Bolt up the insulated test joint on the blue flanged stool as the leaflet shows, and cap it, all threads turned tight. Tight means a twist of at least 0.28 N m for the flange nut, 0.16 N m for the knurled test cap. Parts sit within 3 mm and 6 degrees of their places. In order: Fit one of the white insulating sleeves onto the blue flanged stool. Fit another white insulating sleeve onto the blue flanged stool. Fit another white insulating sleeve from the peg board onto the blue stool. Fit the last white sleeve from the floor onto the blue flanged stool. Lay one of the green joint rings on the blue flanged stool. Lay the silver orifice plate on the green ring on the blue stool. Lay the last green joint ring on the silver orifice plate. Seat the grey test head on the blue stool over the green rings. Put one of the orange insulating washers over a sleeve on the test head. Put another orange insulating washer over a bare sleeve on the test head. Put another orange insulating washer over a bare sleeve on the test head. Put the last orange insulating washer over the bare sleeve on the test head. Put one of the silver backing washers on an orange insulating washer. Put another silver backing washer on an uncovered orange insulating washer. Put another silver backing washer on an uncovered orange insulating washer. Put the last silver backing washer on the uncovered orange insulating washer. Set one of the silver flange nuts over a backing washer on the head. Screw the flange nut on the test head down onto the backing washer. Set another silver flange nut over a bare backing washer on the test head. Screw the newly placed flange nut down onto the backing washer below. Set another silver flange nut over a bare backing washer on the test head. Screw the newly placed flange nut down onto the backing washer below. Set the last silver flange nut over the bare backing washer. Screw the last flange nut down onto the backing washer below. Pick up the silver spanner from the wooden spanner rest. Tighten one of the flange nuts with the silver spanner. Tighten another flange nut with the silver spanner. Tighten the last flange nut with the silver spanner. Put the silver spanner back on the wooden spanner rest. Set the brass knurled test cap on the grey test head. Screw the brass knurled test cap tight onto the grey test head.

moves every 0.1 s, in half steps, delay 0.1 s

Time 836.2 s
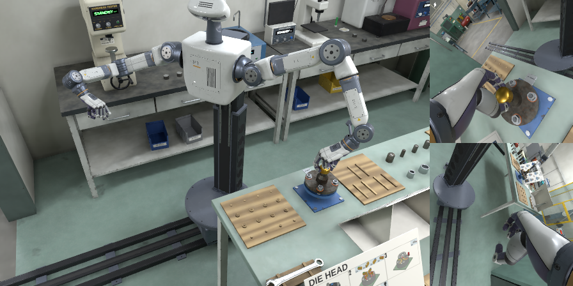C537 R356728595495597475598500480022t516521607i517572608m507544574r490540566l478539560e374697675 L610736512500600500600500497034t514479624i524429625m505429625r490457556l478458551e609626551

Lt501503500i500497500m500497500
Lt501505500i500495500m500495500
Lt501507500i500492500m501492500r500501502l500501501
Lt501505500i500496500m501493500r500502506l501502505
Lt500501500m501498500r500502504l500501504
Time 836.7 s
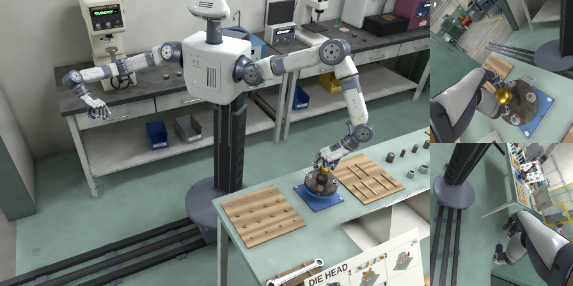C537 R357728595495597475598500481022t516521607i517572608m507544574r490540566l478539560e374697675 L611736512500600500600500497050t515486624i524421625m506420625r490458558l478460553e609626551

L499500497500490500500t500499500r500502506l500501503
L499500497500454500500r500501505l501502503
L500500500500418500500
L499498502500396500500r500500502l501501502
L501498503498390499500r500500501
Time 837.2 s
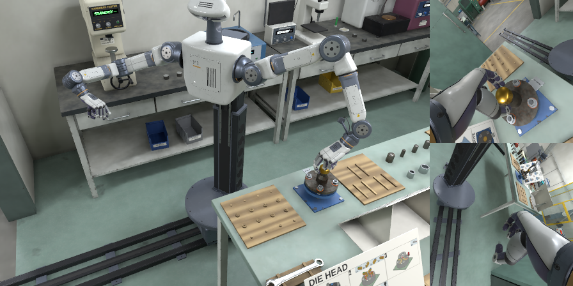C537 R357728595495597475598500481022t516521607i517572608m507544574r490540566l478539560e374697675 L610736512500600501591500541049t515485624i524421625m506421625r490460565l479462558e610622557

L500498500498388499500l500499501
L500500500500394500500
L500500500500410500500l500499501
L502500501500428500500
L502498501498438499500
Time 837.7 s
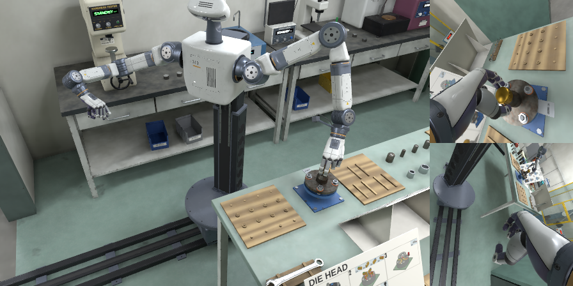C537 R356728595495597475598500480022t516521607i517572608m507544574r490540566l478539560e374697675 L610736512500600500537500593049t515485624i524421625m506421625r490460566l479461559e611618570

L499500502500442500500
L497500501500442500500e545588624
L499500502502444501500
L503498499501444498500e523574562
L501500498501432498500e518564531
